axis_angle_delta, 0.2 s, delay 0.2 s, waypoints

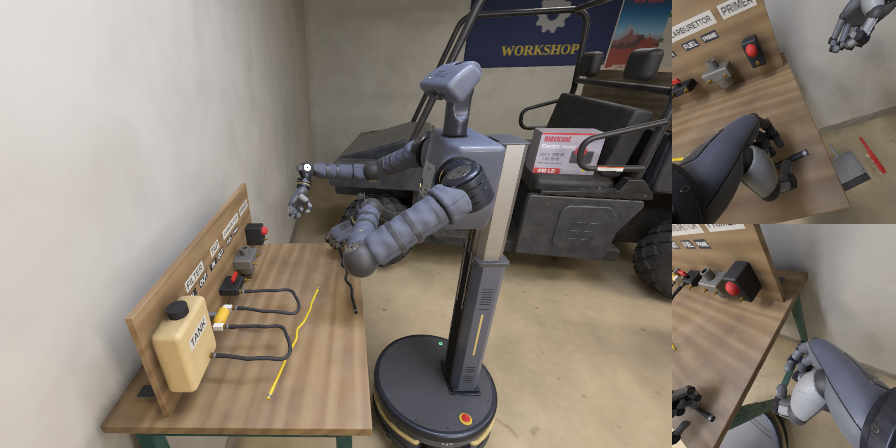R 566 -232 76, -47 60 -64, 88 24 -42, 10, tips 17 29 107, 17 65 108, 7 44 74, -10 40 66, -21 39 60. L 412 -71 25, 5 -31 -95, -99 -16 0, 11, tips 18 -29 107, 17 -65 108, 7 -43 75, -10 -40 66, -21 -39 59. Base. Camera 375 1025 655, 4 -90 -44, -100 -3 -2

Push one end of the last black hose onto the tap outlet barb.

right position: 0.0 0.0 0.0; rotation: -0.51 -0.29 0.81 0.5; gripper: 1.1; thumb: 0.0 0.0 0.0; index: 0.0 0.1 0.0; middle: 0.0 0.0 0.0; ring: 0.0 0.1 -0.1; little: 0.0 0.0 -0.2
left position: 0.0 0.0 -1.5; rotation: -0.94 -0.16 -0.29 0.8; thumb: 0.0 0.0 0.0; index: 0.0 0.0 0.0; middle: 0.0 0.0 0.0; ring: 0.0 0.0 0.0; little: 0.0 0.0 0.0
